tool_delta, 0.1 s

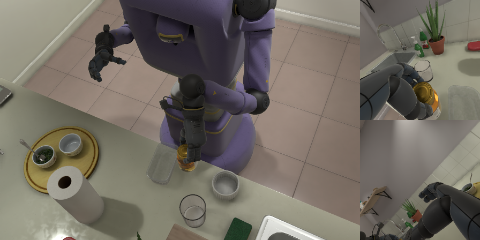R -312 803 775, 71 -9 -70, -70 -14 -70, 83, tips 17 -11 104, 26 92 107, 7 92 107. L -71 888 497, -29 95 -10, -35 -1 94, 43, tips 15 -9 106, 26 -67 106, 7 -67 106. Camera 1028, -8 82 57, 99 10 0

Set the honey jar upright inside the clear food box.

R500500500 L526514489500501500486t504475495i500517495m500510498
